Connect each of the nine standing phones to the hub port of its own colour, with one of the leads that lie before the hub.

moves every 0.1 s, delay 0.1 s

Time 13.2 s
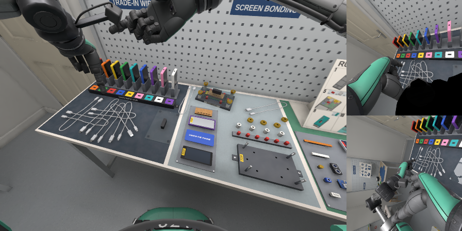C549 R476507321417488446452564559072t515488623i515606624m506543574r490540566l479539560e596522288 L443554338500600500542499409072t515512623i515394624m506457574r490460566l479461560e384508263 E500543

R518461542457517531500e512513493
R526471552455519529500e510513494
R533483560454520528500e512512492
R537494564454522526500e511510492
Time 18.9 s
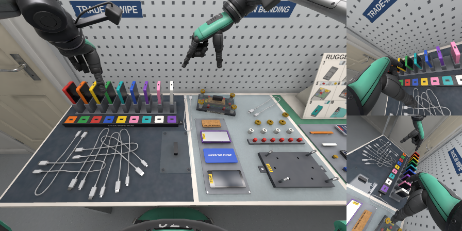C549 R525550350500600500400500502070t515489623i515604624m506543574r490540566l479539560e596519287 L443554338500600500542500409072t515512623i515394624m506457574r490460566l479461560e384508263 E500543

R500547507t500511500i500487496e502517501
R499553507t500510495i500487489
R499553507t500512488i501486483
R499553507t501512483i501489487
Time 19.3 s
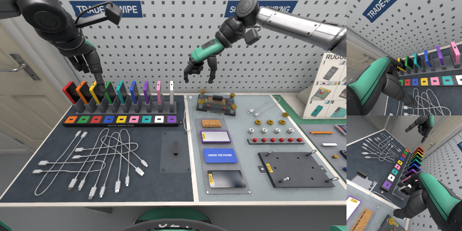C549 R525568353500600500400500502046t515504624i515586620m506543574r490540566l479539560e596526288 L443554338500600500542500409072t515512623i515394624m506457574r490460566l479461560e384508263 E500543

R499552507t501509487i501490494e495521504
R499550507t501511493i501490499e493519504
R499546506t500510498i501489500e492518505
R499539505t501512500i501495500e493517503
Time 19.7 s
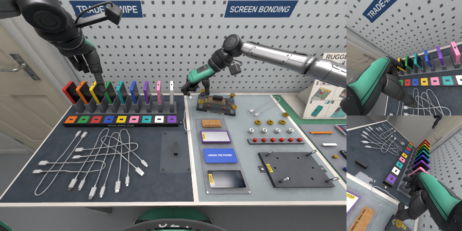C549 R524590356500600500400500502024t517518607i517571608m506543574r490540566l479539560e594535290 L443554338500600500542500409072t515512623i515394624m506457574r490460566l479461560e384508263 E500543

R499532504t500503500i500499499e494515502
R500522503t500498499i500498498m500500498r500500498l500500498e495510502
R500516502t500496499i500498500m500501500r500501500l501500500e496507501
R500508501t500502500m500500501r500500501
